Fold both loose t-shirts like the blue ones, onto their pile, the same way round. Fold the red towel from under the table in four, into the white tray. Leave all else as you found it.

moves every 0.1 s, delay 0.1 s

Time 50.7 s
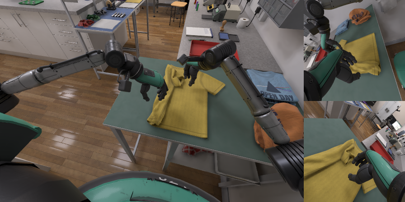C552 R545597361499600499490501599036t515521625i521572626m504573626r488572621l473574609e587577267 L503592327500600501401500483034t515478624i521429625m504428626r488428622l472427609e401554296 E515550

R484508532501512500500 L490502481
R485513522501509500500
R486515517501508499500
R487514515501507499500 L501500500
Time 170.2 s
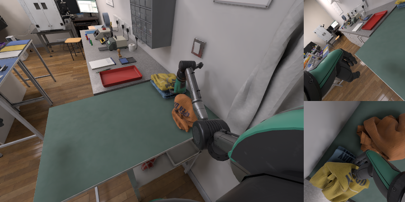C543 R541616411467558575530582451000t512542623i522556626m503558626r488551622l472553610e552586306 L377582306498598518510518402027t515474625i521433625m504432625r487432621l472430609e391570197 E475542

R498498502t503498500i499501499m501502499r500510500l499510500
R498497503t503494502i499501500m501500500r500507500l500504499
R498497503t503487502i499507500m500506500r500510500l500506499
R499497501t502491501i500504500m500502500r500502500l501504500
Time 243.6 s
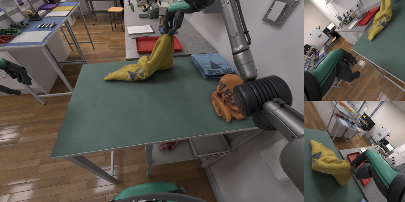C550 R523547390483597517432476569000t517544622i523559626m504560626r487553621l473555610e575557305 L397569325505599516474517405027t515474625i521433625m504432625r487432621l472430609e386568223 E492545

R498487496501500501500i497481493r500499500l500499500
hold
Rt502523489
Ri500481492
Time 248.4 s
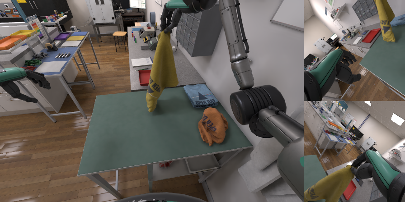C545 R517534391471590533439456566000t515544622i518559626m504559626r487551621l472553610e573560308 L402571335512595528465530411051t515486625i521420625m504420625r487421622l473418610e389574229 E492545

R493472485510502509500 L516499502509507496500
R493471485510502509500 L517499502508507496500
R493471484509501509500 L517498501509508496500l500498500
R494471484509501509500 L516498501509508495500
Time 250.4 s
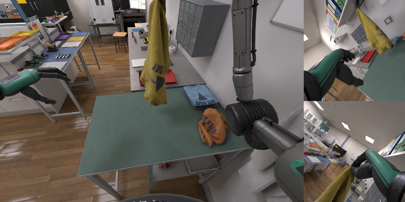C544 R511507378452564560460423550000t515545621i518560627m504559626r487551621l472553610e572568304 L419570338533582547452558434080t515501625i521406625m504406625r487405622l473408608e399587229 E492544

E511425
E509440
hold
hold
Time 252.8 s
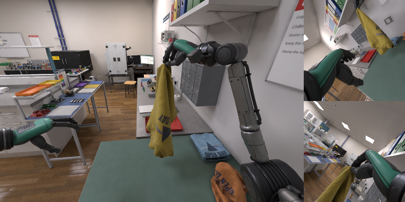C525 R518514374455564562462423552000t515545621i518560627m504559626r487551621l472553610e575575298 L424577338535582546449558436080t515501625i521406625m504406625r487405622l473408608e399594231 E495525

hold
hold
hold
hold
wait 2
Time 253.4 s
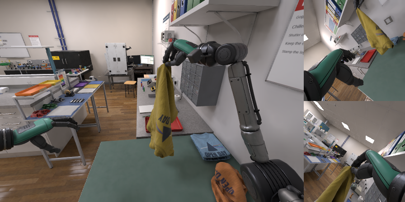C525 R518514374455564562462423552000t515545621i518560627m504559626r487551621l472553610e575575298 L424577338535582546449558436080t515501625i521406625m504406625r487405622l473408608e399594231 E495525

hold
hold
hold
hold
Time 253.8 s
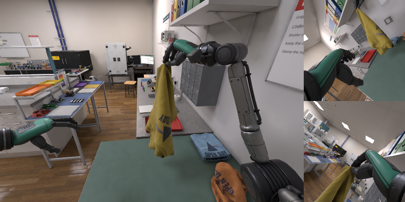C525 R518514374455564562462423552000t515545621i518560627m504559626r487551621l472553610e575575298 L424577338535582546449558436080t515501625i521406625m504406625r487405622l473408608e399594231 E495525

hold
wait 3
R499500496500495501500
R497501492500490501500
R497502491501488501500
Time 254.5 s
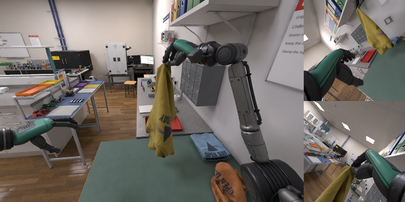C525 R518514373452564561461423550000t515545621i518560627m504559626r487551621l472553610e576575297 L424577338535582546449558436080t515501625i521406625m504406625r487405622l473408608e399594231 E495525

R497502491501488501500
R497501491500488500500
R496501491500487500500
R496501490501487501500 L500500500
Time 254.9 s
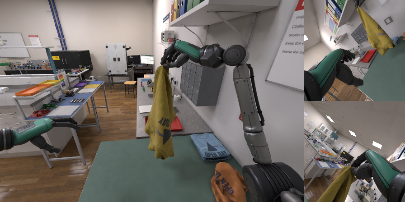C525 R516515369442563552453422542000t515545621i518560627m504559626r487551621l472553610e577576297 L424577338535582546449558436080t515501625i521406625m504406625r487405622l473408608e399594231 E495525

R496502491500488501500
R497502491500488501500
R497501491500488501500
R496501491500488501500
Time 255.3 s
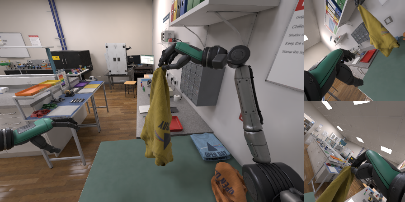C525 R514516364433562540447421532000t516545621i518560627m504559626r487551621l472553610e576576297 L424577338535582546449558436080t515501625i521406625m504406625r487405622l473408608e399594231 E495525

R496502491501487500500
R496502492501487500500
R495502494500487500500
R495502495499486500500
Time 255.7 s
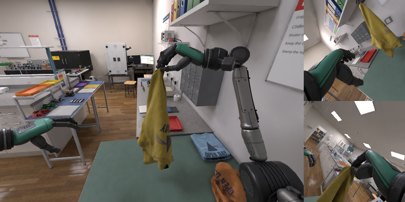C525 R512517360426561527442421520000t516545621i518560627m504559626r487551621l472553610e574575298 L424577338535582546449558436080t515501625i521406625m504406625r487405622l473408608e399594231 E495525

R496501495499486500500
R496501494500486500500
R495501494500486500500
R495502494500486500500
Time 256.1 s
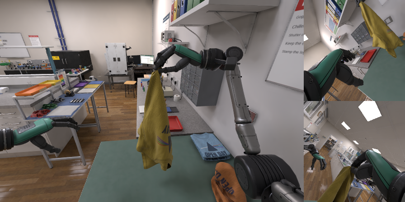C525 R510518357422561511439421508000t516545621i518560627m504559626r487551621l472553610e571571300 L424577338535582546449558436080t515501625i521406625m504406625r487405622l473408608e399594231 E495525

R495502494500487500500
R495502494500487500500
R495501494500486500500e498486506
R495501495499486500500e500484506
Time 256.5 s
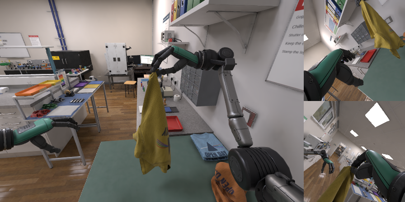C525 R507519354421561492439421494000t517545621i518560627m504558626r487551621l472553610e568566303 L424577338535582546449558436080t515501625i521406625m504406625r487405622l473408608e399594231 E495525

R496501495499488500500e497486506
R497501496500492500500e498492503
hold
hold
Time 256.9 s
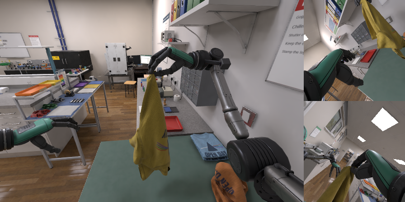C525 R506520351423561480441421485000t517545621i518560627m504558626r487551621l472553610e567562305 L424577338535582545449558436080t515501625i521406625m504406625r487405622l473408608e399594231 E495525

hold
hold
hold
hold
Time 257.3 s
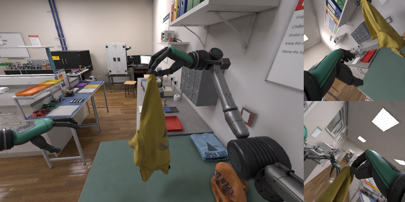C525 R506519351423561480441421485000t517545621i518560627m504558626r487551621l472553610e567562305 L424577338535582546449558436080t515501625i521406625m504406625r487405622l473408608e399594231 E495525

R500499500
hold
hold
hold
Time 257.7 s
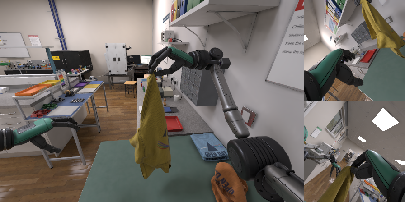C525 R506519352423561481441421485000t517545621i518560627m504558626r487551621l472553610e567562305 L424577338535582546449558436080t515501625i521406625m504406625r487405622l473408608e399594231 E495525

hold
hold
hold
hold
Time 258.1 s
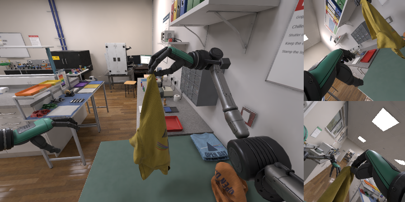C525 R506519352423561481441421485000t517545621i518560627m504558626r487551621l472553610e567562305 L424577338535582546449558436080t515501625i521406625m504406625r487405622l473408608e399594231 E495525

hold
hold
R500500496 L508499508499503500500t500498500i500504500m500504500r500504500l499501500
R499500492 L516499516499506501500t500497500r500505500
R500500492 L519499520500507501500t500497500m500504500
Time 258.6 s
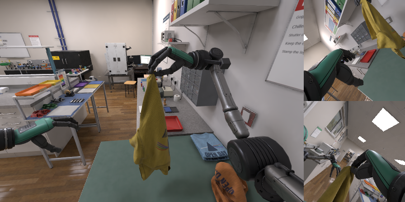C525 R506519351423561481441421485000t517545621i518560627m504558626r487551621l472553610e567562305 L425577340536582544448557437079t515501625i521407625m504407625r487406622l473409608e399593233 E495525

R500500492 L519500520500507501500t500497500
R499499491 L519500520499506501500t500499500i500501500
R499499491 L519499519499506501500t500494500i500505500m500502500
R499499491 L519499519500506500500t500501500i499500500m500501500
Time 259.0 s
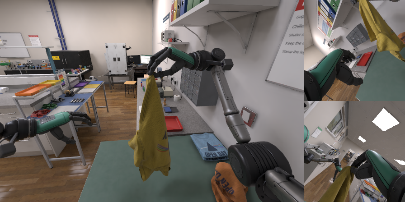C525 R505520347423561481441421485000t517545621i518560627m504558626r487551621l472553610e568565303 L434577348539583539441555442071t515497625i521410625m504411625r487410622l473412610e399591244 E495525

R499499491 L519499519500506500500t500496500i500502500m500501500
R500499491 L519499519500507501500t500501500i500498500m500499500
R500500491 L519499519499507501500
R499500491 L519499519499506501500
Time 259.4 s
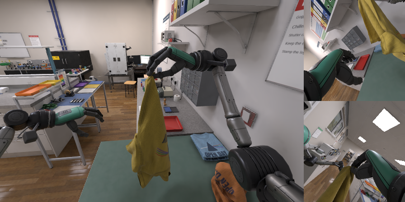C525 R505519343423561481441421485000t517545621i518560627m504558626r487551621l472553610e568568302 L442577357542584534434554448067t515494625i521412625m504412625r487410622l473412610e403588256 E495525

R499500491 L519500519500506501500
R499499492 L520500515500505501500
R499499492 L521501511500505501500
R499500492 L521501510500505500500
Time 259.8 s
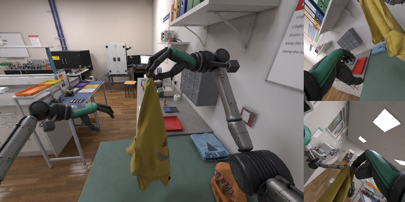C525 R505519340423561481441421485000t517545621i518560627m504558626r487551621l472553610e569570301 L451577365544585529429553453069t515495625i521411625m504411625r487410622l473412610e408585267 E495525

R499500492 L521501510500504500500
R499499492 L521501510500504501500
R499499492 L522501510500505501500
R499500492 L522501510500505501500
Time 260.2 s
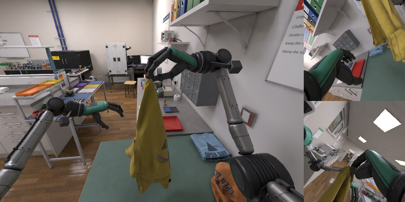C525 R504519336423561481441421485000t517545621i518560627m504558626r487551621l472553610e569573300 L461578370545586525425552459069t515495625i521411625m504411625r487410622l473412610e415582275 E495525

R499500492 L522501510500505501500
R499499492 L521502509500505501500
R499499492 L521501509500504500500
R499500492 L522501510500504500500
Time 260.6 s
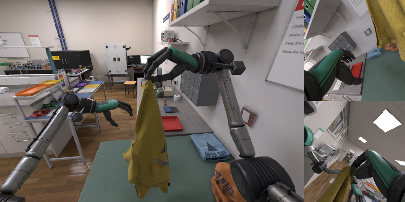C525 R504519332423561481441421485000t517545621i518560627m504558626r487551621l472553610e570574299 L471579374546586521421551465069t515495625i521411625m504411625r487410622l473412610e422578282 E495525

R499500492 L520501509500505501500
L513500505
L504500502
hold
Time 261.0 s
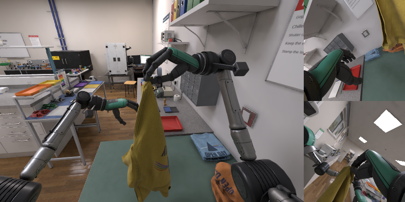C525 R503520330423561481441421485000t517545621i518560627m504558626r487551621l472553610e570575298 L477579377546587518419550469069t515495625i521411625m504411625r487410622l473412610e426575285 E495525

R499499499
hold
hold
hold
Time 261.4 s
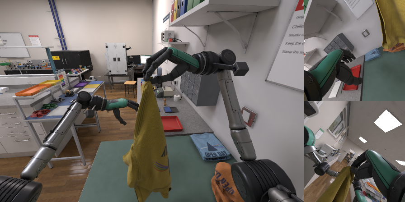C525 R503519330423561481441421485000t517545621i518560627m504558626r487551621l472553610e570575298 L477579377546587519419550469069t515495625i521411625m504411625r487410622l473412610e426575285 E495525

hold
hold
hold
hold
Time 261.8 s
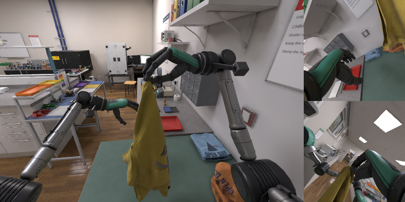C525 R503519330423561481441421485000t517545621i518560627m504558626r487551621l472553610e570575298 L477579377546587519419550469069t515495625i521411625m504411625r487410622l473412610e426575285 E495525

hold
hold
hold
hold
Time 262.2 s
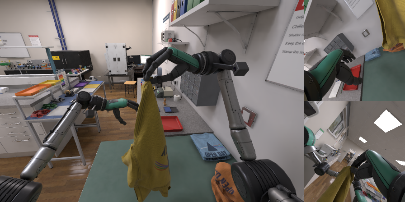C525 R503519330423561480441421485000t517545621i518560627m504558626r487551621l472553610e570575298 L477579377546587519419550469069t515495625i521411625m504411625r487410622l473412610e426575285 E495525

hold
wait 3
L507499489499500501500t500498500i500502500m500502500r500502500l499498499
L514498479499500502500t500497500m500501500
L516499475499500503500t500500499m500501500
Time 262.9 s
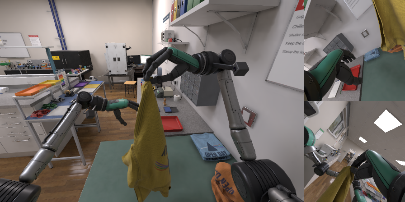C525 R503519330423561480441421485000t517545621i518560627m504558626r487551621l472553610e570575298 L480579373545588518418548468067t515494625i521412625m504412625r487411622l473413610e425578283 E495525

L516499475499500503500t500498500i500502500m500501500
L516499475499500502500t500501500i500499500
L515498476499500502500i500499500
L512499478i500499500
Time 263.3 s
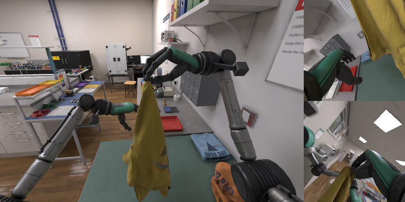C525 R503519330423561480441421485000t517545621i518560627m504558626r487551621l472553610e570575298 L487579362541589517417545467066t515494625i521413625m504413625r487412622l473414610e423583278 E495525

L508500480
L506500481
L506499481
L506499481
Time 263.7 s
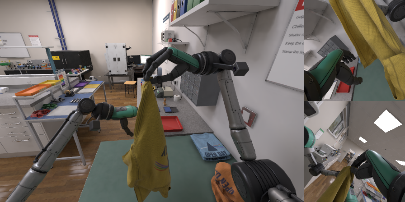C525 R503519330423561480441421485000t517545621i518560627m504558626r487551621l472553610e570575298 L490579355541590517416544467066t515494625i521412625m504413625r487412622l473414610e421586275 E495525

L506500481
L506500481
L505500483
L503499489
